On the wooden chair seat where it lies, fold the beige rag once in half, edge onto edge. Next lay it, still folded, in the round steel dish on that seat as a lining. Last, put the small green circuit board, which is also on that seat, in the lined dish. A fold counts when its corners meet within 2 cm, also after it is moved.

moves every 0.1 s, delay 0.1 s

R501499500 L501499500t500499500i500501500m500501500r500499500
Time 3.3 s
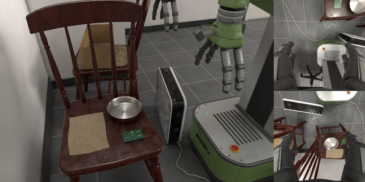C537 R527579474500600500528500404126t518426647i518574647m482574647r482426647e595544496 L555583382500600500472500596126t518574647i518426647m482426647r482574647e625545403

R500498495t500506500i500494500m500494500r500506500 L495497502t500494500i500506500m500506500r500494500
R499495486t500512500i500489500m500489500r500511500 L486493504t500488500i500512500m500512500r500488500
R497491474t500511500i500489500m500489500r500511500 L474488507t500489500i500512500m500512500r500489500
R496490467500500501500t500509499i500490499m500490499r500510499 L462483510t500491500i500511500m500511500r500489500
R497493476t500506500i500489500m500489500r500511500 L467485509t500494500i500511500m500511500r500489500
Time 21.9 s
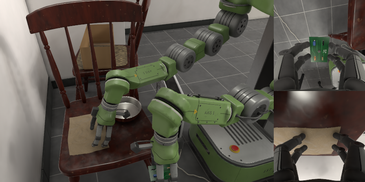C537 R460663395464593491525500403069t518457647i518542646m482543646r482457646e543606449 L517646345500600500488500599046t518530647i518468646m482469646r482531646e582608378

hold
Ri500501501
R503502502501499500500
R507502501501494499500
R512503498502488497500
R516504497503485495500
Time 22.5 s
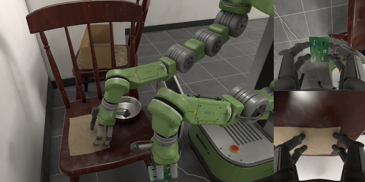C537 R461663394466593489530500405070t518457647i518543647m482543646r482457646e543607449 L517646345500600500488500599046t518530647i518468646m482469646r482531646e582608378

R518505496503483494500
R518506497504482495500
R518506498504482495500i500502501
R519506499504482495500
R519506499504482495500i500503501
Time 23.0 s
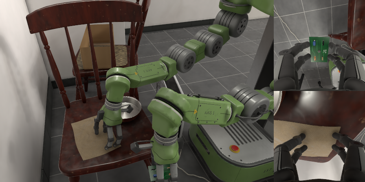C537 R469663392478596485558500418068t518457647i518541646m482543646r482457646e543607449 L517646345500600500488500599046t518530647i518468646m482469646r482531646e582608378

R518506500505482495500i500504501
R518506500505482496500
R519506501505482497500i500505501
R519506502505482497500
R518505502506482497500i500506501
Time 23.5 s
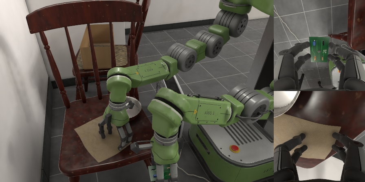C537 R478663391489599487580500440068t518457647i518541647m482543646r482457646e544606449 L517646345500600500488500599046t518530647i518468646m482469646r482531646e582608378

R518505502507482497500
R517505503506483497500
R515504503505486498500
R509504503504491499500i500505500
R505504502502496500500
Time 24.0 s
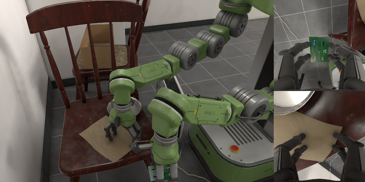C537 R485664392497600494594500465070t518457647i518544647m482543646r482457646e545603447 L517646345500600500488500599046t518530647i518468646m482469646r482531646e582608378

Ri500503500
R502503501
R502503501501499501500i500502501
R506503501502494500500
R510503501503488500500i500501501
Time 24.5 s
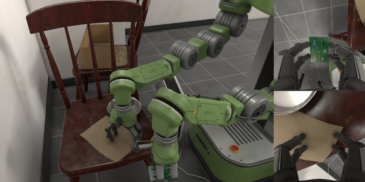C537 R486664392498600495595500468072t518457647i518545646m482543646r482457646e545602446 L517646345500600500488500599046t518530647i518468646m482469646r482531646e582608378

R513503501504484500500
R514503501504483500500i500500501
R515503502503482500500
R515503503502482500500
R515503504501482500500i500501500
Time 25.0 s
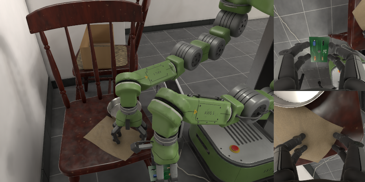C537 R492664392500600500600500496070t518457647i518543647m482543646r482457646e548602445 L517646345500600500488500599046t518530647i518468646m482469646r482531646e582608378

R515503504500482500500
R516503505500482500500
R516502506500482500500
R515502508500482500500i500503500
R515502510500483500500
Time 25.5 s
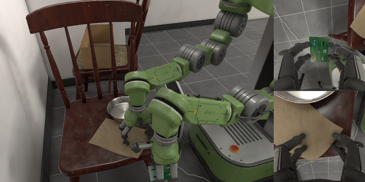C537 R499664394500600500596500528069t518457647i518542646m482543646r482457646e554607448 L517646345500600500488500599046t518530647i518468646m482469646r482531646e582608378

R514502510500484500500i500504501
R512503509501486500500
R507503506501491500500
R504503503
hold
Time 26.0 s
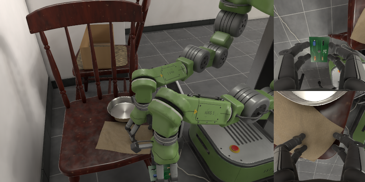C537 R504664398500600501588500548070t518457647i518543647m482543646r482457646e559609452 L517646345500600500488500599046t518530647i518468646m482469646r482531646e582608378

hold
R502502500
R503502496500498498500r500501500
R504501492500497497500i500503500
R505501490500497498500
R505502491500497499500i500500499r500500501
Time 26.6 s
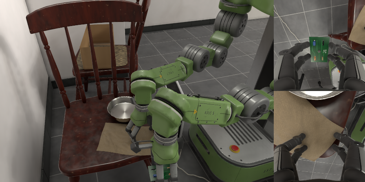C537 R505664396502600501586498551072t518457647i518545647m482543646r482457646e558608450 L517646345500600500488500599046t518530647i518468646m482469646r482531646e582608378

R504502495i500498500
hold
Ri500498500
hold
R500498501500500500500
R501492501
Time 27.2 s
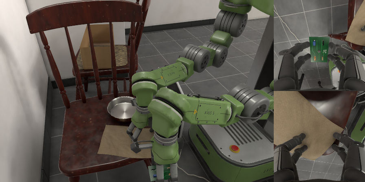C537 R506664394502600501585498552070t518457647i518543647m482543646r482458646e558607449 L517646345500600500488500599046t518530647i518468646m482469646r482531646e582608378

R501486500e499499497 Le499499500
R502482499500502501500
R503483499500505501500
R503487499500510501500
R503493499500514500500
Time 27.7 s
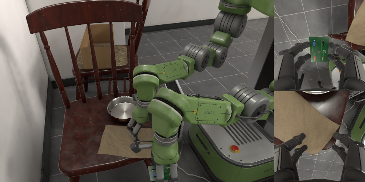C537 R507657393501600500588499548070t518457647i518543647m482543646r482457647e558606449 L517646345500600500488500599046t518530647i518468646m482469646r482531646e582608378

R504496498500516500500
R504496498500517500500
R504497498501517500500
R504497498500517500500
R504497498500517500500
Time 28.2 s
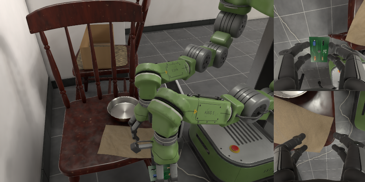C537 R508655392501600501597499523070t518457647i518543647m482543646r482457647e559606447 L517646345500600500488500599046t518530647i518468646m482469646r482531646e582608379

R504497499500517500500
R504497498500516500500
R504498498500514500500
R502499499500508500500
R501499501500503500500
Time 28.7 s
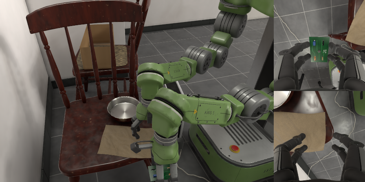C537 R510654390501600501600499492070t518457647i518543647m482543646r482457647e560608447 L517646345500600500488500599046t518530647i518468646m482469646r482531646e582608379

R501499501
hold
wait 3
R500499500
hold
hold
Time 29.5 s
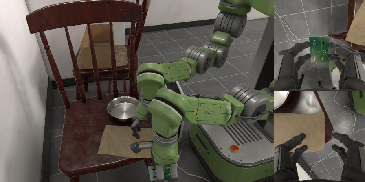C537 R510654390501600501600499490070t518457647i518543647m482543646r482457647e559608446 L517646345500600500488500599046t518530647i518468646m482469646r482531646e582608379

hold
R501500501t500506500i500494500m500494500r500505500
R501502501t500511500i500489500m500489500r500511500
R501503501t500512500i500488500m500488500r500512500
R501504501t500512500i500488500m500488500r500512500
R500504502500500501500t500512500i500488500m500488500r500513500
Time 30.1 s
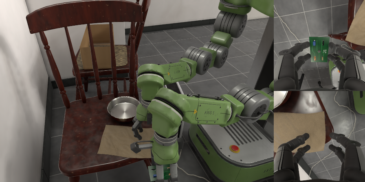C537 R510655390501600501600499491052t518467647i518534647m482534647r482466647e560609446 L517646345500600500488500599046t518530647i518468646m482469646r482531646e582608379

R500505502t500505500i500495500m500495500r500505499
R501505501t500509498i500487497m500487497r500514496
R501506501t500503500i500498500m500498500r500503500
R501507501499499500500t500504499i500496499m500496499r500504499
R501507502t500514495i500481493m500482493r500518493
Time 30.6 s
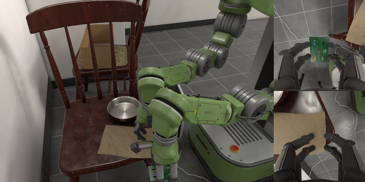C537 R510659390500600501600500491024t518480646i518521646m482520646r482480646e560611447 L517646345500600500488500599046t518530647i518468646m482469646r482531646e582608379

R501506501t500500501i500499501m500500501r500500501
R500505501t500504499i500494499m500494499r500506499
R501505501500500501500t500492503i500509504m500509504r500490504
R501505501i500506502
R501504501
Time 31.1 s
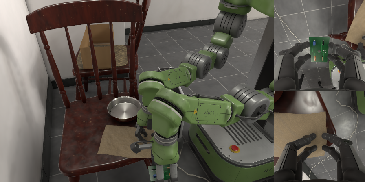C537 R510662391500600500600500491016t518483646i518516646m482516645r482485645e560614447 L517646345500600500488500599046t518530647i518468646m482469646r482531646e582608379

R500503501
R500502501
R501501501
R501500501
hold
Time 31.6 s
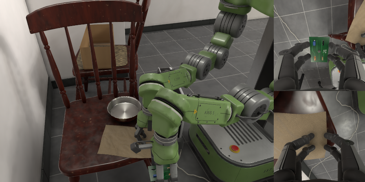C537 R510664391500600500600500491023t518480647i518519647m482520647r482480646e561616447 L517646345500600500488500599046t518530647i518468646m482469646r482531646e582608379

hold
R500500501
hold
R501501501
R501501501
hold
Ri500501500
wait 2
Rt500505500i500496500m500495500r500505500
R501502501
Rt500505500i500496500r500505500
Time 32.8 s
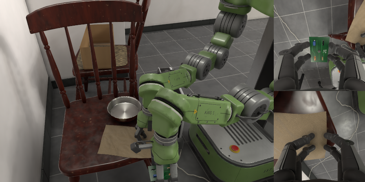C537 R510664391500600500600500491020t518482647i518518646m482518646r482482647e561616448 L517646345500600500488500599046t518530647i518468646m482469646r482531646e582608379

Rt500505500i500496500m500496500r500505500
Rt500505500i500496500m500496500r500505500
Rt500505500i500496500m500496500r500505500
Rt500505500i500496500m500496500r500505500
Rt500505500i500496500m500496500r500505500
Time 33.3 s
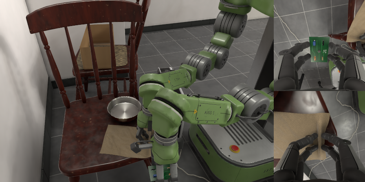C537 R510664391499600500600501491008t518489647i518513646m482512646r482488647e561616448 L517646345500600500488500599046t518530647i518468646m482469646r482531646e582608379

Rt500506500i500495500m500495500r500506500
R501503501t500502499i500494500r500507499
Ri500498499m500493499r500508499
R501503501t500510495i500489495m500489495r500512494
Rt500522489i500472485m500472484r500529483
R501502501t500531481i500459472m500459471r500542469
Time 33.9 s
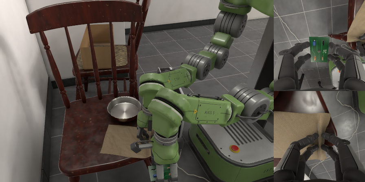C537 R510664391499600500600501491005t518491647i518513647m482511648r482490648e561616448 L517646345500600500488500599046t518530647i518468646m482469646r482531646e582608378

Rt500530480i500458470m500457468r500543467
Ri500458469
hold
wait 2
R497490501500502500500
R493480502500504500500
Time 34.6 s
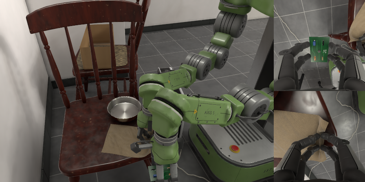C537 R510664391500600500600500491000t518496646i518510646m482509646r482494646e561616447 L517646345500600500488500599046t518530647i518468646m482469646r482531646e582608378

R487470503499505500500
R481469505499505500500
R473473506
R468480506500501500500
R470486506
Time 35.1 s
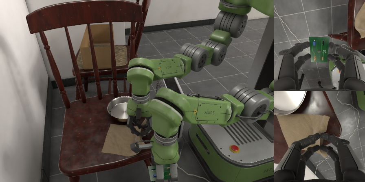C537 R500651392500600500599500484000t518496646i518510646m482509646r482494646e555605446 L517646345500600500488500599046t518530647i518468646m482469646r482531646e582608379

R477489505
R488494504
R497497502
hold
hold
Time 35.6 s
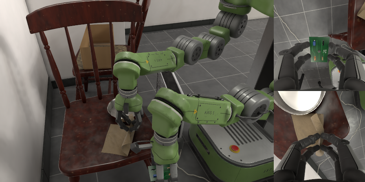C537 R492647394500600500599500484000t518496646i518510646m482509646r482494646e548596446 L517646345500600500488500599046t518530647i518468646m482469646r482531646e582608379

hold
hold
hold
R494503501499500501500
R486507501498501502500
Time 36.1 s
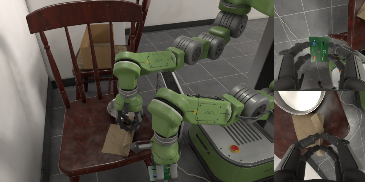C537 R491647394500600500599500484000t518496646i518510646m482509646r482494646e548597446 L517646345500600500488500599046t518530647i518468646m482469646r482531646e582608379

R481511501497501504500
R479513501496501505500
R481518503497501504500
R485521505498500503500
R490520505498500502500
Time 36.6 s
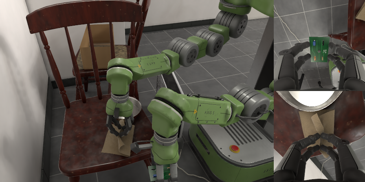C537 R482654394495600496598505483000t518496646i518510646m482509646r482494646e544599447 L517646345500600500488500599046t518530647i518468646m482469646r482531646e582608379

R495516505
R498509503499500501500
hold
hold
hold
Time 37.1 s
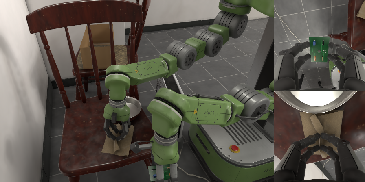C537 R479661395493600494598506483000t518496646i518510646m482509646r482494646e543603448 L517646345500600500488500599046t518530647i518468646m482469646r482531646e582608379

hold
hold
R502499502
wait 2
R501498501
hold
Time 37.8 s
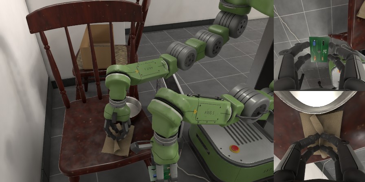C537 R479661395493600494598506483000t518496646i518510646m482509646r482494646e543604448 L517646345500600500488500599046t518530647i518468646m482469646r482531646e582608379

Ri500459470m500459470r500540469
Rt500520487i500468480m500469480r500530479
Rt500500497i500490494m500491494r500507494
Rt500486501i500507500m500509500r500489500
Rt500484501i500511501m500512501r500486501
Rt500485502i500514502m500514502r500484502
Rt500495500i500507501m500507501r500492501
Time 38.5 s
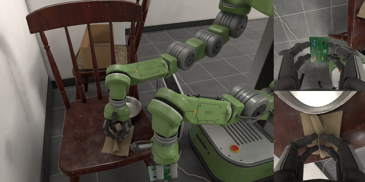C537 R479661395493600494598506483013t518484646i518514645m482514645r482487645e543604448 L517646345500600500488500599046t518530647i518468646m482469646r482531646e582608379

Rr500498500
Rt500502500m500499500r500501500
Ri500499500
R501499501501500501500
R503498500503499506500
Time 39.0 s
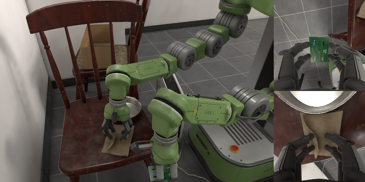C537 R479661395493600494598506483025t518480646i518521646m482520646r482480646e543604448 L517646345500600500488500599046t518530647i518468646m482469646r482531646e582608379

R506497498505499512500
R507498498507499516500
R506498498508499516500
R503503499505499510500
R500507501
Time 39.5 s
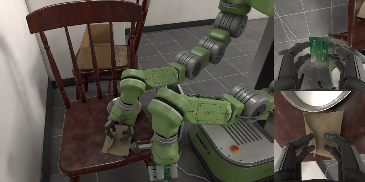C537 R480660394472596503595528486024t518480646i518520646m482520646r482480646e552615446 L517646345500600500488500599046t518530647i518468646m482469646r482531646e582608379

R499506502
R499502501
R497499501
R494499502
R492499502
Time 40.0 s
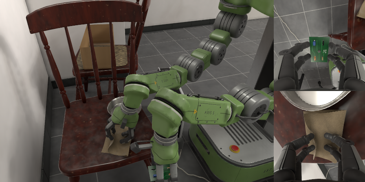C537 R480662394469595504594531487024t518480646i518520646m482520646r482480646e552616446 L517646345500600500488500599046t518530647i518468646m482469646r482531646e582608379

R492498502
R491497503
R489495503
R488494503
R488493503
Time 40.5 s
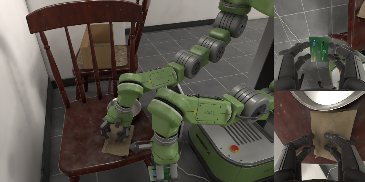C537 R474662395470595504594531487024t518480646i518520646m482520646r482480646e549611445 L517646345500600500488500599046t518530647i518468646m482469646r482531646e582608379

R488494503499500501500
R486495503497499501500
R485495504495498501500
R486492504495498501500
R495484502497499500500
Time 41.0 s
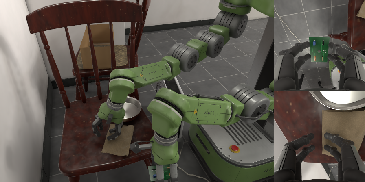C537 R468659396469595501594531487024t518480646i518520646m482520646r482480646e545604446 L517646345500600500488500599046t518530647i518468646m482469646r482531646e582608379

R506477500500500497500
R525482497501501492500
R540491496501501486500
R547498495501500483500
R545498494500500483500
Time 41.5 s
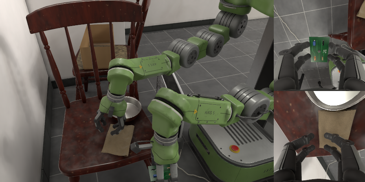C537 R474652395479598499597520486024t518480646i518520646m482520646r482480646e545600446 L517646345500600500488500599046t518530647i518468646m482469646r482531646e582608379

R537499496500501486500
R526499498501501490500
R514499500
hold
hold
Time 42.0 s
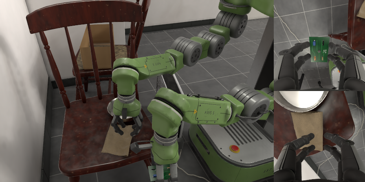C537 R490651393499600500599501486024t518480646i518520646m482520646r482480646e547597445 L517646345500600500488500599046t518530647i518468646m482469646r482531646e582608379

hold
R501506501
R501513501499499500500
R501521502
R500523502
R500521501
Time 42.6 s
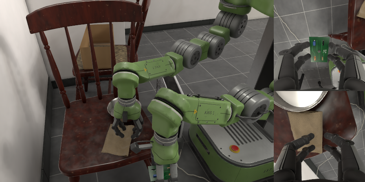C537 R490655393500600500599500487024t518480646i518520646m482520646r482480646e547601445 L517646345500600500488500599046t518530647i518468646m482469646r482531646e582608379

R501515501
R501508501
hold
hold
R501498501500500499500
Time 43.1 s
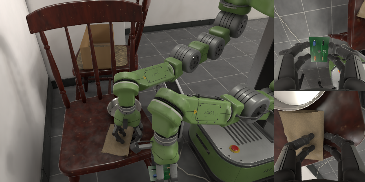C537 R490664393500600500599500487024t518480646i518520646m482520646r482480646e547605445 L517646345500600500488500599046t518530647i518468646m482469646r482531646e582608379

hold
R501499502
hold
hold
hold
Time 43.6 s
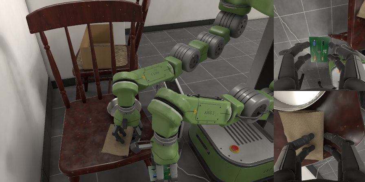C537 R490664393501600500599499487024t518480646i518520646m482520646r482480646e547604445 L517646345500600500488500599046t518530647i518468646m482469646r482531646e582608379

R501500501
R501501501
R501502501
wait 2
Rt500501500i500498500m500499500r500501500
Rt500504500i500495500m500496500r500504500
hold
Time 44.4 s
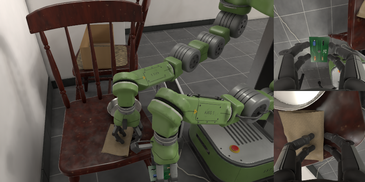C537 R490664393500600500599500487023t518481646i518519646m482520646r482480646e547604445 L517646345500600500488500599046t518530647i518468646m482469646r482531646e582608379

R502502501t500504500i500495500m500496500
Rt500504500i500495500m500496500r500504500
Rt500504500i500495500m500496500
Rt500504500i500495500m500496500r500504500
Rt500504500i500495500m500496500
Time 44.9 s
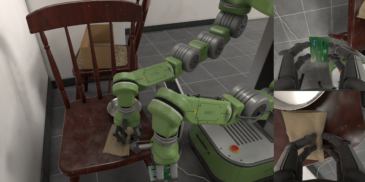C537 R490664393500600500599500487011t518486646i518513647m482515646r482485646e547604445 L517646345500600500488500599046t518530647i518468646m482469646r482531646e582608379

Rt500504501i500495500m500496501r500503501
Rt500504500i500494499m500496500r500503500
Rt500499500i500493499m500495500r500504500
Rt500498500i500494500m500494500r500505500
Ri500494500m500495500
